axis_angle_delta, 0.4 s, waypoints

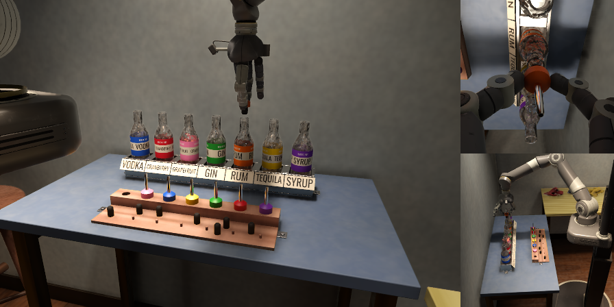R 675 -87 265, 6 2 -100, 95 30 6, 26, tips 0 -26 175, 30 95 176, 0 24 177, -30 99 175. Camera -139 -516 406, 82 48 -31, 51 -86 1

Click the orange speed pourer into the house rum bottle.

position: 0.0 0.0 -2.8; rotation: -0.42 0.91 -0.03 0.8; gripper: 1.0; thumb: 0.0 3.1 -1.4; index: 0.0 0.1 0.0; middle: 0.0 -4.6 -2.5; ring: 0.0 -0.4 0.1
